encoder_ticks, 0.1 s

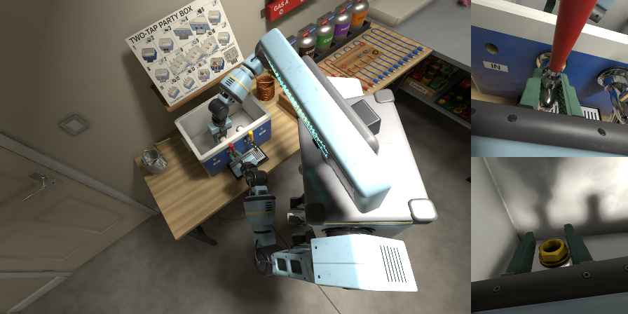R joints 112 60 -121 105 87 -56 -81, 471 -326 145, 18 12 -98, -79 -57 -21, 42. L joints 48 2 -76 101 -2 -47 -138, 387 -218 163, 55 -75 -37, -80 -59 1, 23. Torso joints 502. Base. Camera 207 273 1079, 17 -46 -87, -99 -5 -16
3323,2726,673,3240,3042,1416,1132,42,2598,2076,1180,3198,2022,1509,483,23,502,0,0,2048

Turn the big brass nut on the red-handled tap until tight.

3285,2825,690,3311,2939,1588,1151,2,2599,2075,1180,3196,2023,1510,483,0,502,0,0,2048
